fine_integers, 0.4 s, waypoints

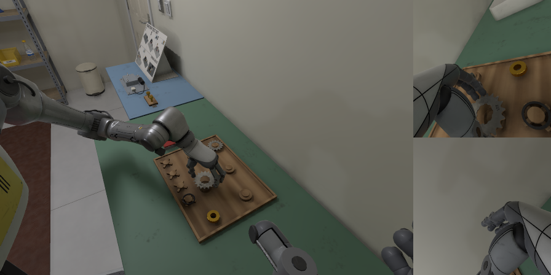R 535 -234 507, 14 99 -3, 94 -14 -31, 104, tips 9 -10 133, 25 112 135, 7 113 135, -11 113 131. L 528 205 57, 2 -1 -100, -82 58 -2, 71, tips 11 -5 134, 26 -92 135, 7 -93 136, -10 -44 67. Base. Camera 428 -276 654, 17 75 -64, 97 -25 -3
53537,-23373,50716,-14484,-9056,-10680,10370,876,-996,13308,2490,11224,13492,653,11268,13534,-1139,11308,13135,52841,20522,5708,-14361,27816,-243,7069,1121,-550,13388,2599,-9220,13532,679,-9257,13559,-1049,-4429,6669,0,0,0

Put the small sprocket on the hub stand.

53523,-23327,50729,-14485,-9067,-10691,10370,876,-993,13308,2491,11222,13493,654,11266,13535,-1140,11305,13136,51085,29220,12878,-12606,28730,-310,5593,1099,-921,13398,2579,-9015,13533,679,-9071,13549,-1048,-4436,6668,-6,-1,1
